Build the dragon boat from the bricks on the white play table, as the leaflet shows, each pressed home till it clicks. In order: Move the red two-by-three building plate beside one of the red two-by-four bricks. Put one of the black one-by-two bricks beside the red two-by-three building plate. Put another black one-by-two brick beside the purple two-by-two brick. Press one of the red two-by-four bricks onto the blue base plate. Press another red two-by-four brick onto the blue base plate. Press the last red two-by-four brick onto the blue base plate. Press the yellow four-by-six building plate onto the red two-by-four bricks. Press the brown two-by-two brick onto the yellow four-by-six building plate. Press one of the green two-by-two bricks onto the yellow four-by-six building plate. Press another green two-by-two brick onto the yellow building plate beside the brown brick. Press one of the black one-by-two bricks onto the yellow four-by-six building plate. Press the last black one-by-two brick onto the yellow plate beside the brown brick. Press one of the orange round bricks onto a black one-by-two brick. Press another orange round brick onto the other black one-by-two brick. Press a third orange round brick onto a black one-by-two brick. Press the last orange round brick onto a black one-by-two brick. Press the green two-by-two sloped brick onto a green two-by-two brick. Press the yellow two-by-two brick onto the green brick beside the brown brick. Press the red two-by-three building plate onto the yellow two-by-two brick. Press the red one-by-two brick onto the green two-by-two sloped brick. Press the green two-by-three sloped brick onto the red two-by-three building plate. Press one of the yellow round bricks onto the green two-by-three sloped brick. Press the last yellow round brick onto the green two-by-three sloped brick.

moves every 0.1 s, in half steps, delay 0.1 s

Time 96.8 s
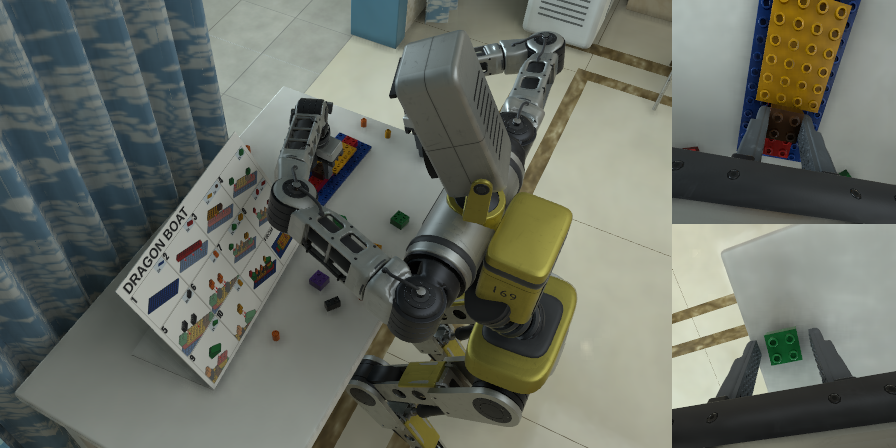C552 R557816558523596485446500416039e615752569 L489811533508599512585500447042e478746455

hold
R497490501500504500500 L500486500
R490470502502510501500 L502460501502500501500
R475462501504522502500 L514448491501514503500
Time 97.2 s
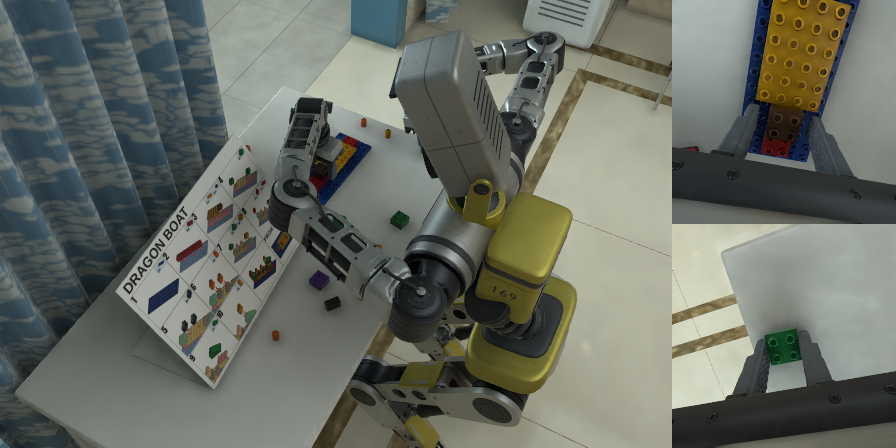C552 R556815558523596485444500417031e615752569 L489808533508599512585500447053e478744455

R457468500505536503500 L533462475499536506500e493468487
R444478503507548504500 L549480462500554509500e489472483
R435482504507556504500 L559490456500564509500e489480486
R431484503504560505500 L562496455498568508500e493484487
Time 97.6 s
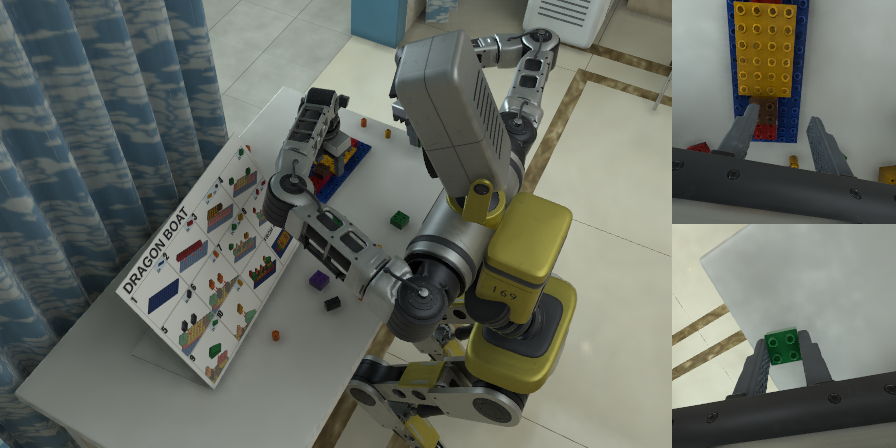C552 R548809558517597484426502433031e611750571 L496801528506599511570503428053e477739453

R428486503503562504500e459484510 L564500454498568508500
R428488503503564504500 L564502454498568508500
R427490505500564504500 L562504454496568507500
R430492504498562504500 L564506454496568507500
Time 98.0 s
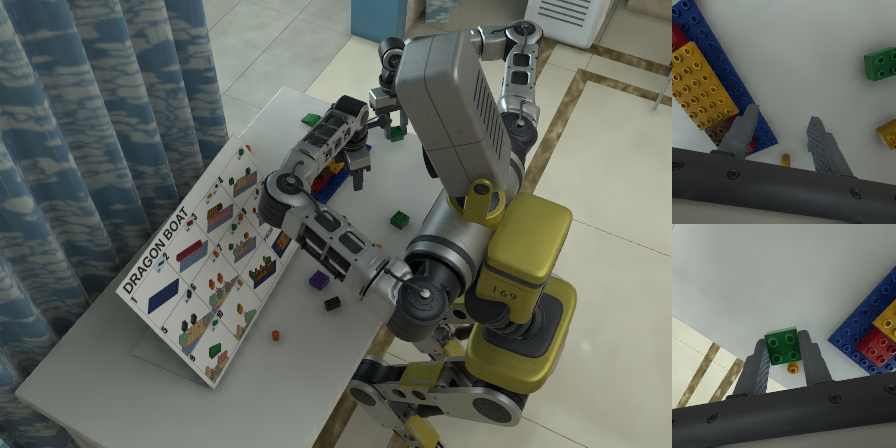C552 R533805559506598481404501473031e601747573 L510801519504600507525506403053e476736451

R433494503496560503500 L563508456497568505500
R438496502496556503500 L561508457495566504500
R443498502495552502500 L557510460495562504500e513498514
R449500503495546502500 L551512463496554503500e513498514
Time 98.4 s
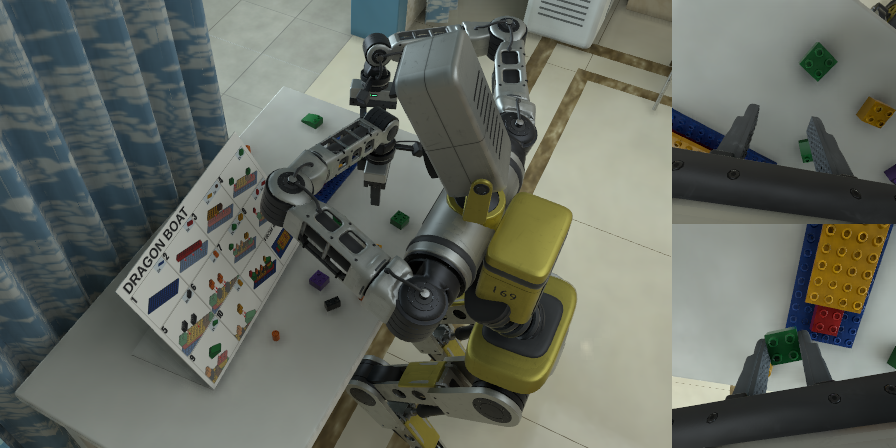C552 R518804560495598478402500518031e592746575 L523802509502600503474504404053e477737452

R453504503495542502500 L543514468496546503500
R462512503495532502500 L535520475497538501500
R475522501496522500500 L524528483497526501500
R487520500497512501500 L514524489498514499500
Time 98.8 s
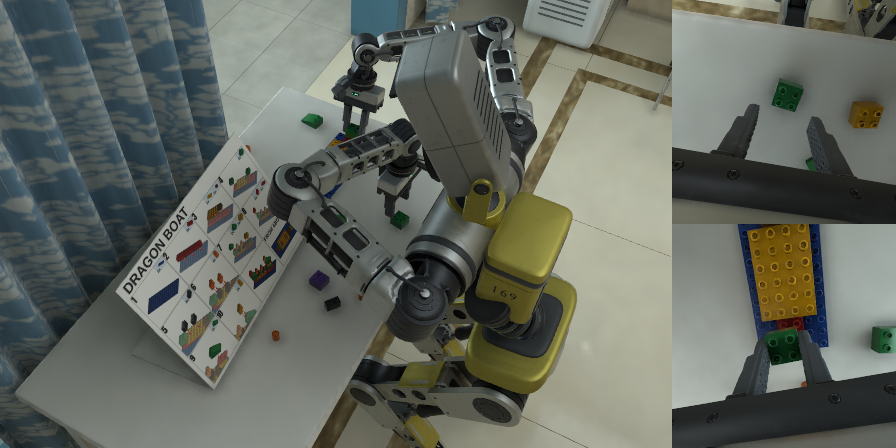C552 R508805560488596477412500548031e586746575 L533806502500600501441501419053e480737455

hold
R499502502 L500502500
L499500502500500500500
R500500500
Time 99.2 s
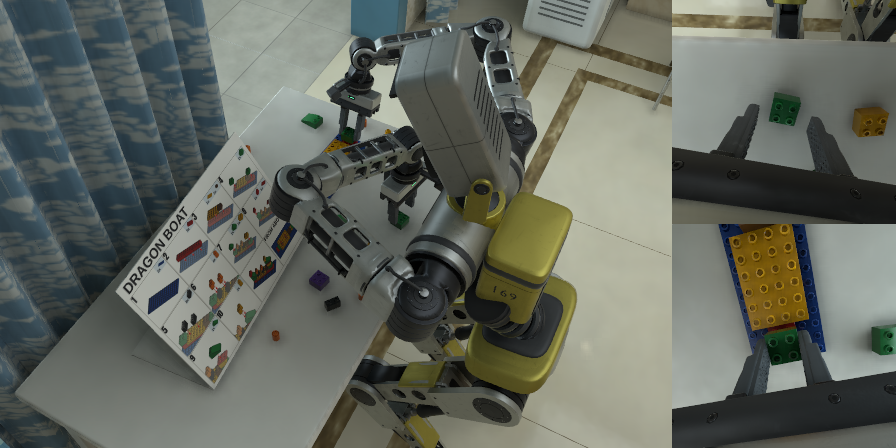C552 R506808560486596476415501552031e585747575 L535809501500600500436500423053e480739456

R501500498 L500500500
R500502496503502499500
R498504495
R497506496e496496500
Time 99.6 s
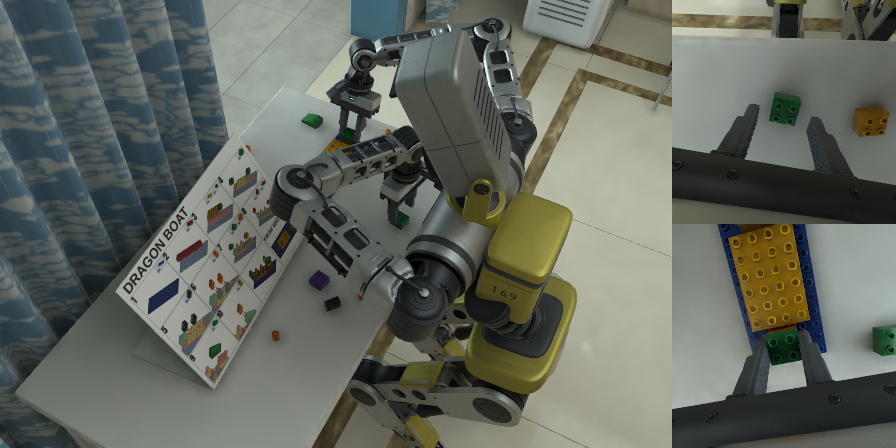C552 R506808560486596478415500553031e585747575 L535809501500600500436500423053e480739456

R499506497e500496500
R501504498e500498500
Re500500500 L500510500
R501502503 L498528499
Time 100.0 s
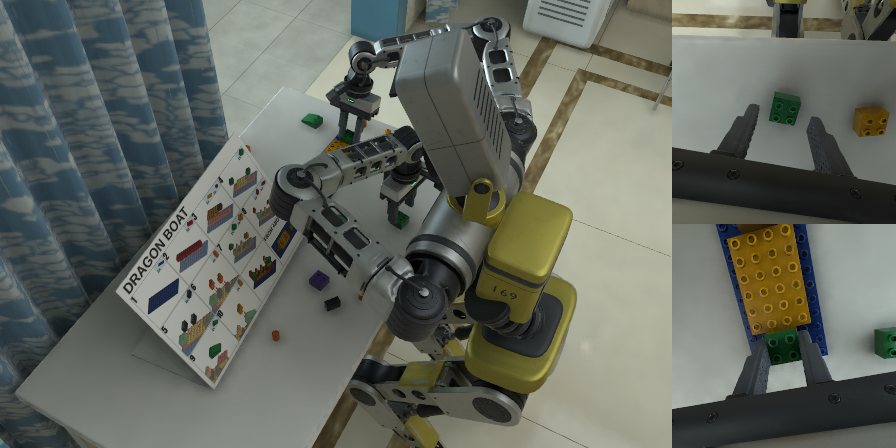C552 R506809559486596478415500553031e585746575 L535810501500600500436500423053e480739456

R499502502 L498538499499498502500
R497502501 L500532500
R496508498 L499522502
R499518497 L499514502
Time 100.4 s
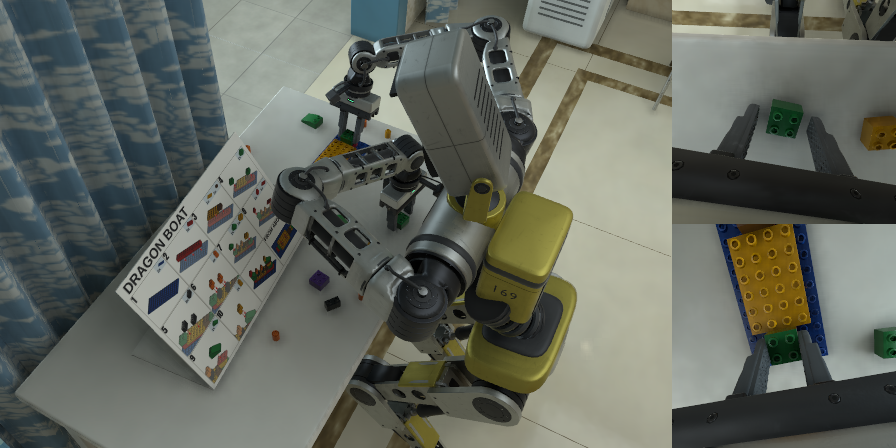C552 R506809559486596477415500553031e584746575 L535816501500600500437499423053e481743457

hold
R501506498 L500502500
R503502499
hold
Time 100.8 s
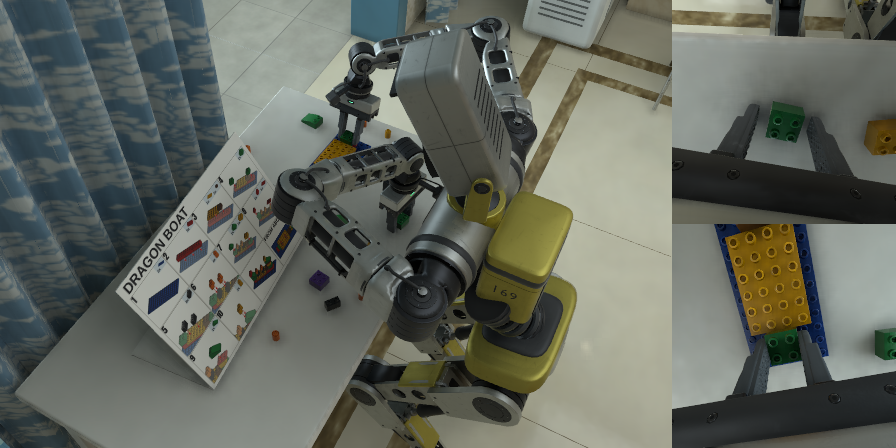C552 R506810559486596478415500553031e585747575 L534817501500600500437499423053e481743457

hold
hold
R501502498498500499523 L500500500500500500460
L500500500500500500460
R500500500 L500500500500500500461
